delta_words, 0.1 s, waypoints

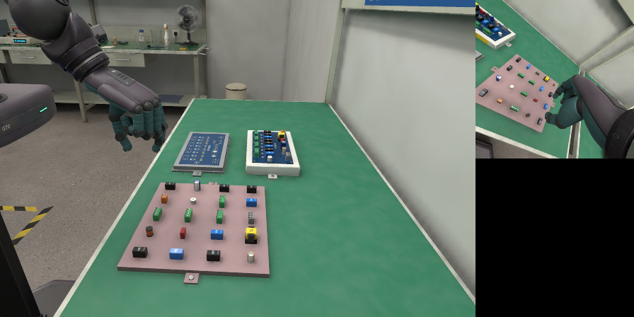R -163 223 495, -1 100 0, 100 1 -6, 21, tips 15 21 124, 15 72 125, 6 44 74, -9 40 66, -21 39 59. Base. Camera 422, 1 45 89, 100 -2 0

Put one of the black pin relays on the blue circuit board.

R left 10 down 80 near 43 tipaway 0 open 1t500500500i500500500m500499499r500500500l500499500 B500500500
